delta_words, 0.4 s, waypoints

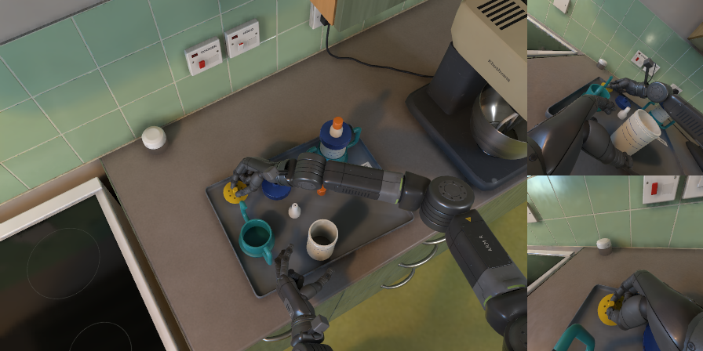R -101 1106 510, -60 72 -35, -50 0 87, 1, tips 15 35 124, 16 59 125, 7 44 70, -10 40 62, -21 39 55. L 72 1063 306, 48 31 82, 87 0 -50, 88, tips 15 5 125, 23 -98 126, 6 -98 125, -10 -40 66, -21 -39 60. Base. Camera 1137, -3 90 44, 100 3 0

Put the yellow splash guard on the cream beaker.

R up 81 away 1 tipaway 0 close 1t501510497i501491497m500500496r500500496l500500498 L right 0 tipaway 0 close 1t500500500i500500500m500500500r500501500l500500501 B500500500
